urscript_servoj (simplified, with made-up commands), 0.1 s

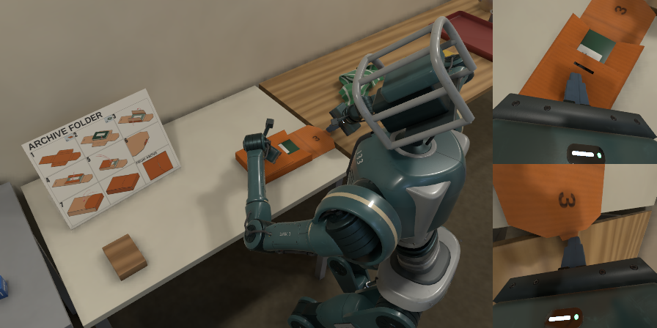R joints 10 89 -43 125 -149 45 -20, 402 -397 18, 58 -8 -81, 80 -9 59, 0. L joints 46 3 -51 80 -127 69 -41, 501 -128 48, 17 -63 -76, -98 -1 -21, 0. Torso joints 341. Base. Camera -117 800 1098, 44 -56 -70, -81 -59 -3
right: servoj([0.1776, 1.5595, -0.7479, 2.1854, -2.5988, 0.7914, -0.3507])
right: rq_move(255)
left: servoj([0.8045, 0.0491, -0.8987, 1.4023, -2.2189, 1.2123, -0.7156])
left: rq_move(255)
set_torso([0.341])
set_base([0.000, 0.000, 0.0000])

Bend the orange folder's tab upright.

right: servoj([0.1888, 1.5444, -0.7379, 2.1893, -2.5782, 0.8020, -0.3699])
left: servoj([0.7967, 0.0424, -0.9165, 1.3523, -2.2266, 1.2131, -0.7299])
set_torso([0.339])
set_base([0.000, 0.000, 0.0003])
